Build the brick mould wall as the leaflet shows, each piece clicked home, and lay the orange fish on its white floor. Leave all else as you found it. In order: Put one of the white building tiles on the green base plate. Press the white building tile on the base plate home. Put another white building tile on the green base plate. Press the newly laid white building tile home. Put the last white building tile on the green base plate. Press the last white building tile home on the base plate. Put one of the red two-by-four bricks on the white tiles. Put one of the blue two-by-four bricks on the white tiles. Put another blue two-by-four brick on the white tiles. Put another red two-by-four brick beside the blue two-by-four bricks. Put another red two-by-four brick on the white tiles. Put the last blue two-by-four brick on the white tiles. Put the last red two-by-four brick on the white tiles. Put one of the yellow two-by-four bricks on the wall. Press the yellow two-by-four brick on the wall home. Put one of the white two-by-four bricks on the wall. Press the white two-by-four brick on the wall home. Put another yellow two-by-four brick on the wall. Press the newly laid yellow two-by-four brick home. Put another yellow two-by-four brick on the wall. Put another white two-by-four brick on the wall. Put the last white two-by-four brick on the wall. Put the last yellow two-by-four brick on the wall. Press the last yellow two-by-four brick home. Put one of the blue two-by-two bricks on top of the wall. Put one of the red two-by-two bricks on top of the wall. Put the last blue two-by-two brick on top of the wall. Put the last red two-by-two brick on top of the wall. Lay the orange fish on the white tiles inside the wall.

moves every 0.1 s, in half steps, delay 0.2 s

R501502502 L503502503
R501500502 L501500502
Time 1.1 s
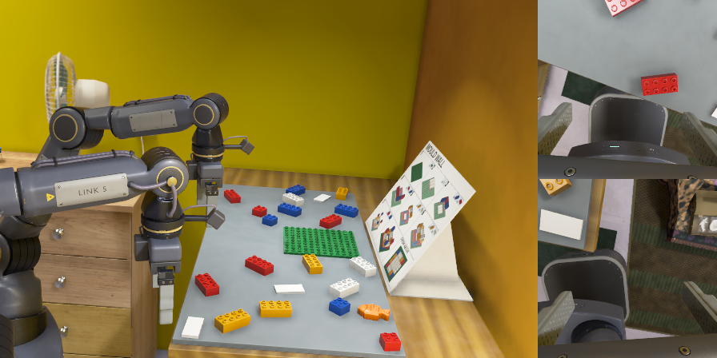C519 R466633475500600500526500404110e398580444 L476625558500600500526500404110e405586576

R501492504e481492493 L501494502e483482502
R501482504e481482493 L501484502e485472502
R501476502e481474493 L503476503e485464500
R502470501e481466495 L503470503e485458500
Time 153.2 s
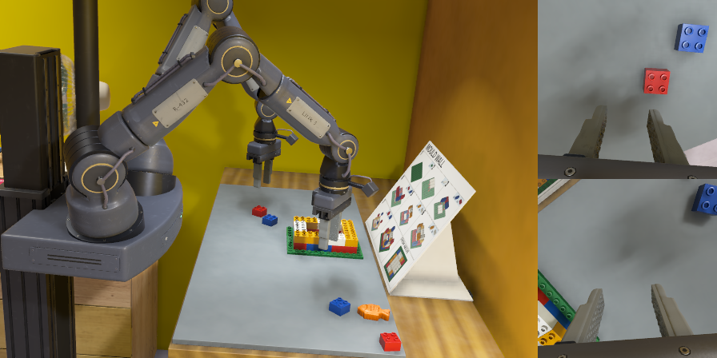C519 R546640561501600500449500414048e487536542 L507643667500600500445500416041e465519663

R512504395500524500500
R510508401500522500500
R509530420500518500500
R505554450500512500500
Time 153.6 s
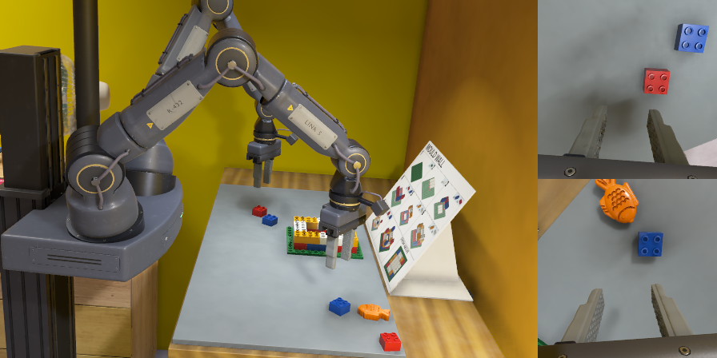C519 R549641538500600500434500425048e487536531 L507643667500600500445500416041e465519663

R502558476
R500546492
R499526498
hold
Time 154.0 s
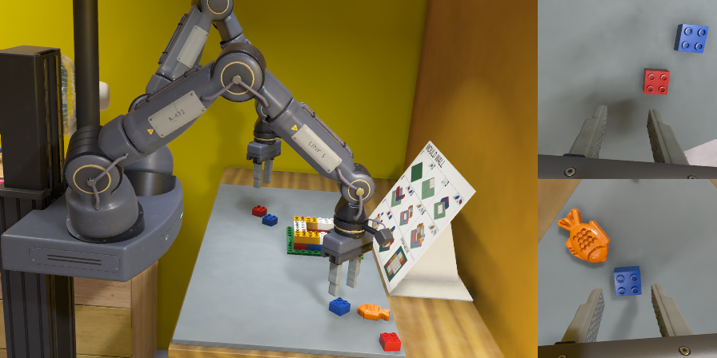C519 R551651528500600500429500430048e491541526 L507643667500600500445500416041e465519663

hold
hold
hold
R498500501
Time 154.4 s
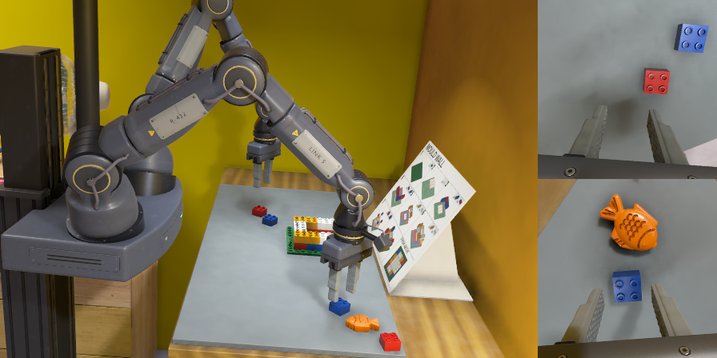C519 R551653528500600500429500430048e492543526 L507643667500600500445500416041e465519663

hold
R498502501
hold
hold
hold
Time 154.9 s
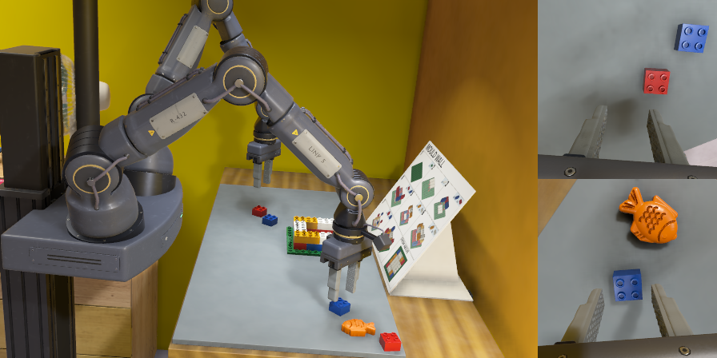C519 R551653529500600500429500430048e492543526 L507643667500600500445500416041e465519663

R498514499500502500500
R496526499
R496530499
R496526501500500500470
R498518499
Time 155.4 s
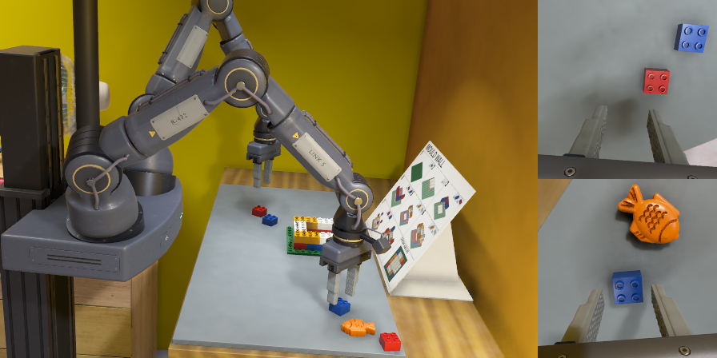C519 R551656529500600500428500431048e493544526 L507643667500600500445500416041e465519663

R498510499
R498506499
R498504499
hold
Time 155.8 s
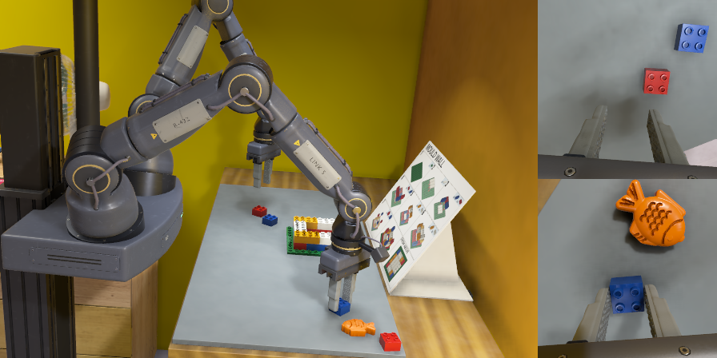C519 R550660529500600500428500431031e495547526 L507643667500600500445500416041e465519663

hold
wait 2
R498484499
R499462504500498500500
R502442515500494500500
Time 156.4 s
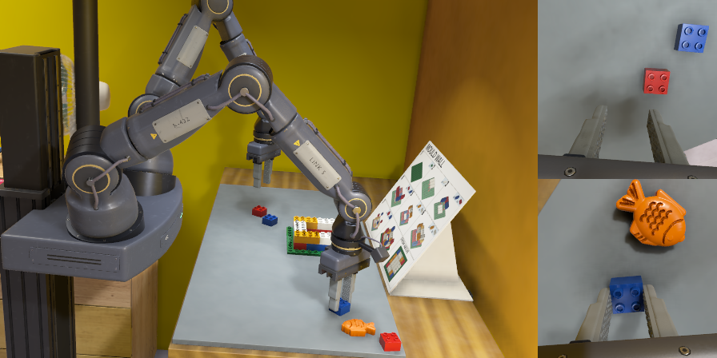C519 R550659529500600500428500431031e495547526 L507643667500600500445500416041e465519663

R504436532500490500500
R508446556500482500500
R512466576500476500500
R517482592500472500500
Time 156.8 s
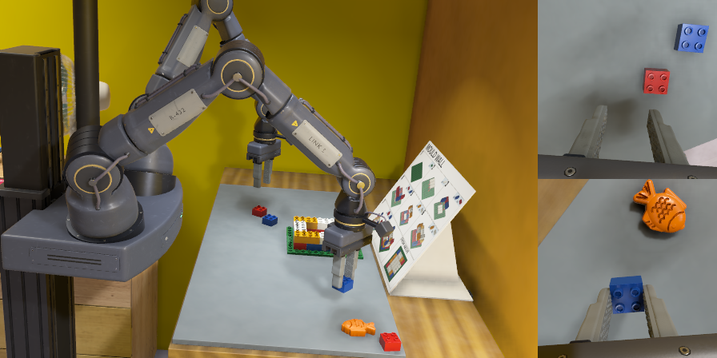C519 R552647534500600500432500426031e491540528 L507643667500600500445500416041e465519663

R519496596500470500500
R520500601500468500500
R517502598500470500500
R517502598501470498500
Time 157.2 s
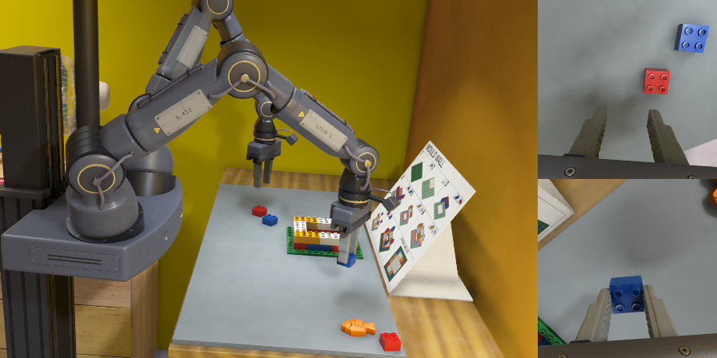C519 R556643555500600500450499413031e492542537 L507643667500600500445500416041e465519663

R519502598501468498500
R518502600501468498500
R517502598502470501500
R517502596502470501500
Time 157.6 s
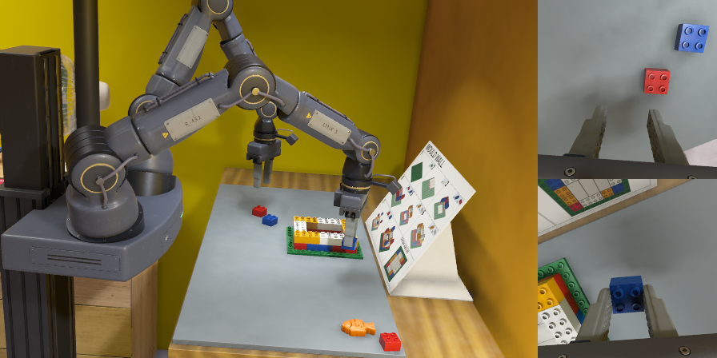C519 R560643574500600499470499405031e495549548 L507643667500600500445500416041e465519663

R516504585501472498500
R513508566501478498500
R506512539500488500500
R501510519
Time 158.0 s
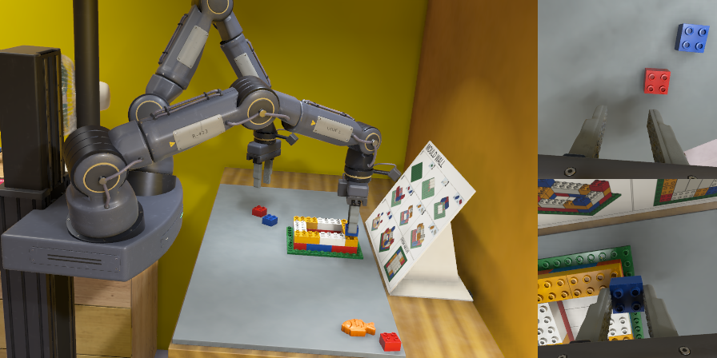C519 R564644597500600500494500400031e497562560 L507643667500600500445500416041e465519663

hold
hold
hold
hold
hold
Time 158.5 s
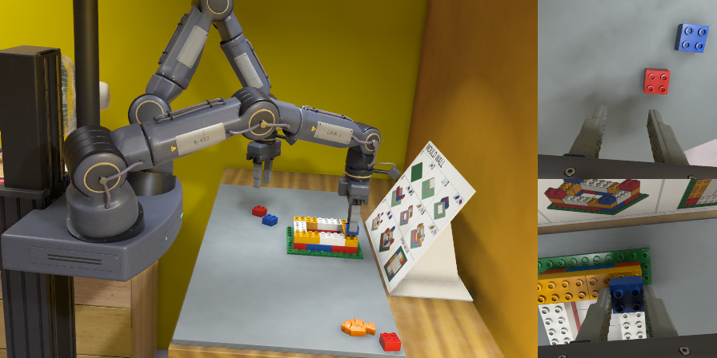C519 R565645601500600500497500400031e498568564 L507643667500600500445500416041e465519663

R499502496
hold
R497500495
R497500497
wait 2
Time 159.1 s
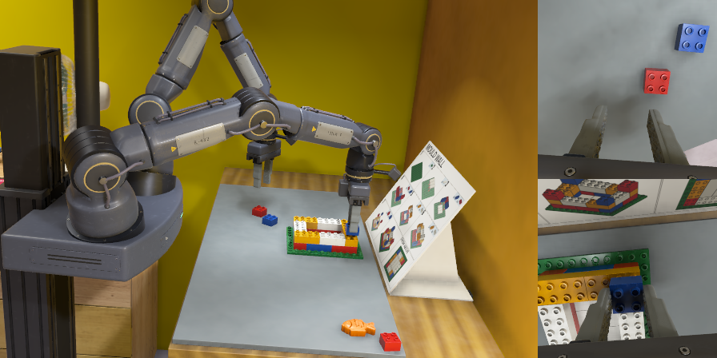C519 R565645601500600500497500400031e498568564 L507643667500600500445500416041e465519663

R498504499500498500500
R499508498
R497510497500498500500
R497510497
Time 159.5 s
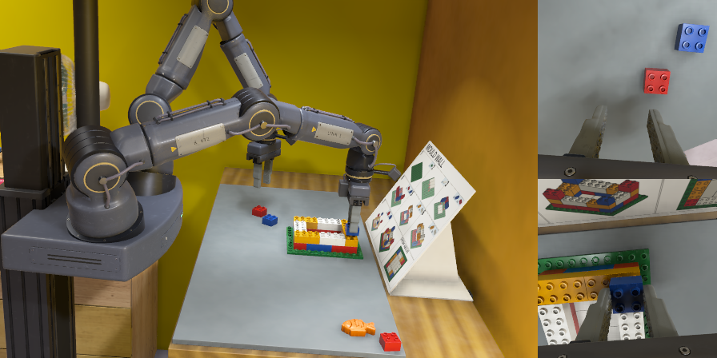C519 R565646601500600500498499400031e498569564 L507643667500600500445500416041e465519663

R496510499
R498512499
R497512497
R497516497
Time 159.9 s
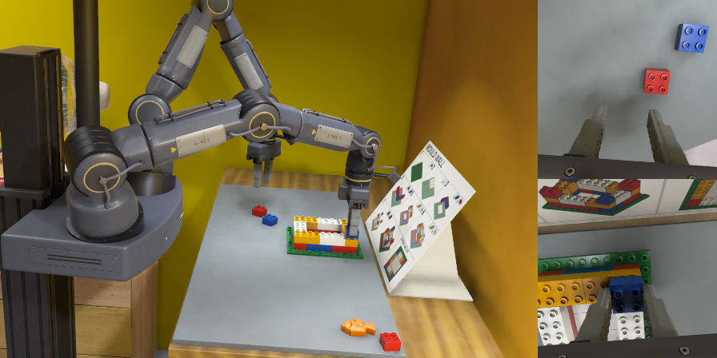C519 R565648601500600500499500400031e498570564 L507643667500600500445500416041e465519663

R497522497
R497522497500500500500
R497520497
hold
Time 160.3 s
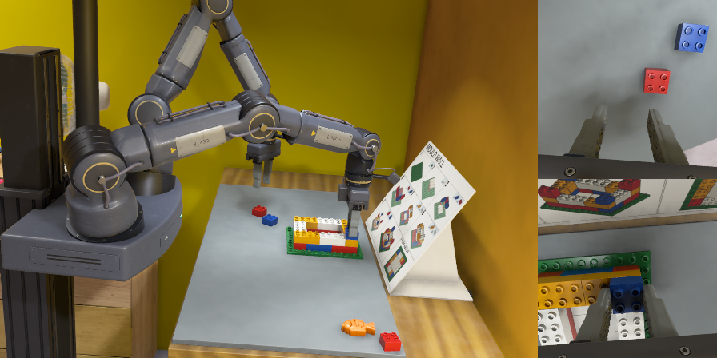C519 R565648601500600500499500400031e498570564 L507643667500600500445500416041e466519663

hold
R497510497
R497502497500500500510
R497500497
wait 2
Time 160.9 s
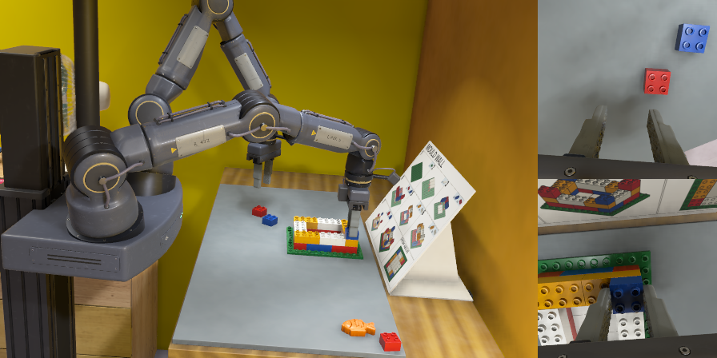C519 R565648601500600500499500400031e498570564 L507643667500600500445500416041e466519663

hold
R498498499
hold
hold
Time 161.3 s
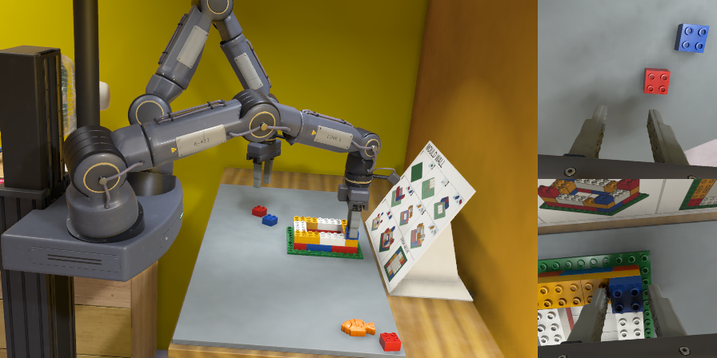C519 R565648600500600500499500400041e498570564 L507643667500600500445500416041e465519663

hold
R497482497
R498464493500500500507
R499464466500498500500
R501476434
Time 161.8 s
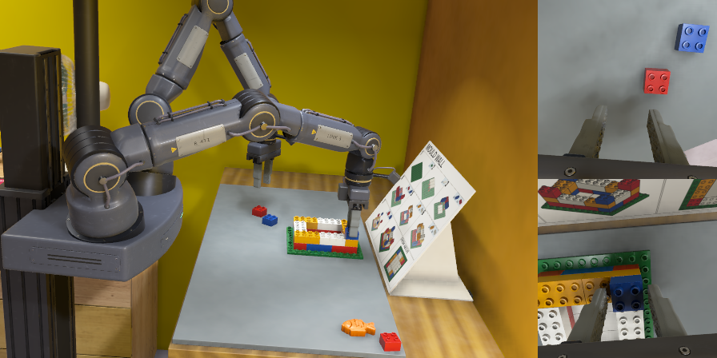C519 R565647601500600500499500400041e498569564 L507643667500600500445500416041e465519663

R503488412502496501500
R504496402
R505500398500496500500
R506500396498496499500
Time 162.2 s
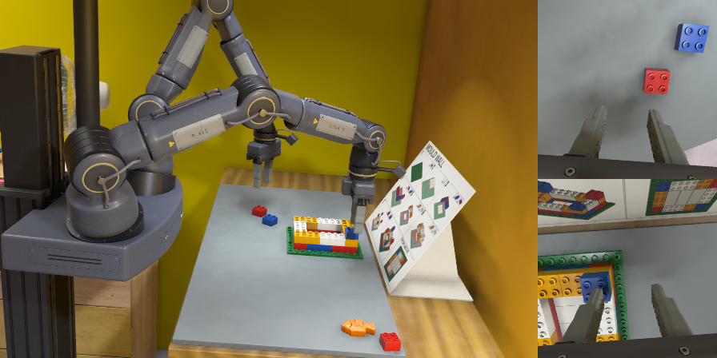C519 R566641589500600500500500400048e498560556 L507643667500600500445500416041e465519663

R504500395500496500500
R503502399500496500500
R504502395500496500500
R505500400500496500500
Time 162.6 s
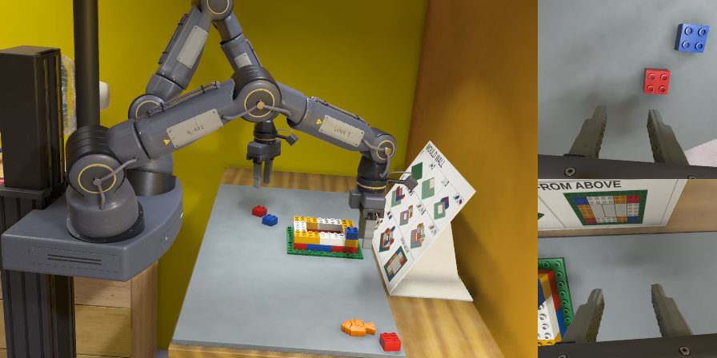C519 R567641566500600500503500400048e498553542 L507643667500600500445500416041e465519663

R505500398500496500500
R506500396500496500500
R503502397500496500500
R504500395498496499500
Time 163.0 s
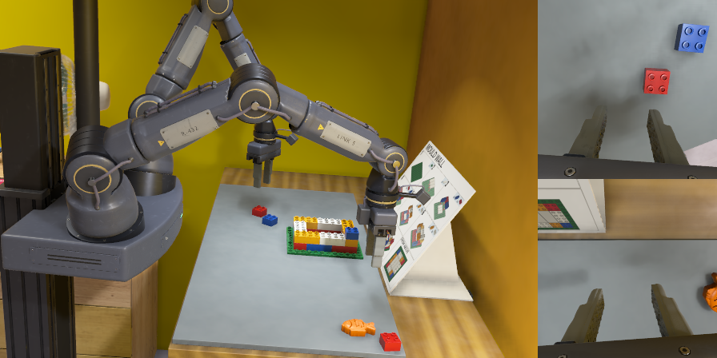C519 R569640544500600500507500400048e498552530 L507643667500600500445500416041e465519663

R505500398498494499500
R504502402
R505506400500496500500
R505512404500496500500
